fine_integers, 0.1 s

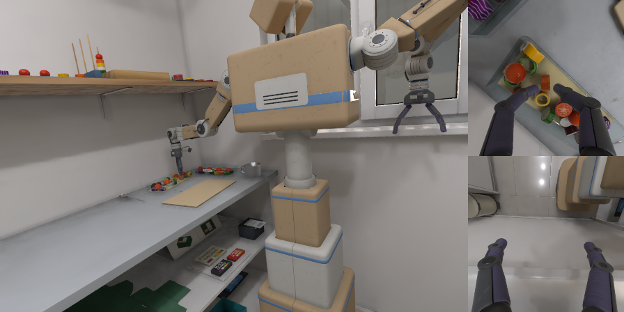R 248 -381 227, 0 0 -100, 0 100 0, 126, tips 0 -74 146, 0 74 147. L 48 760 53, 0 0 -100, -54 -84 0, 24, tips 0 20 146, 0 -20 146. Base. Camera -919 -366 381, 79 59 -18, 57 -81 -12
24798,-38119,22737,-11,-31394,3,12610,0,-7438,14612,0,7363,14674,4801,76034,5332,-30154,8803,-74,2356,0,2025,14620,0,-1990,14648,0,0,0

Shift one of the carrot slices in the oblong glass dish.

24809,-38112,22734,-14,-31395,1,12610,0,-7436,14613,0,7360,14675,4793,76135,4032,-30133,8864,-57,2389,0,2065,14615,0,-2024,14658,16,-3,0
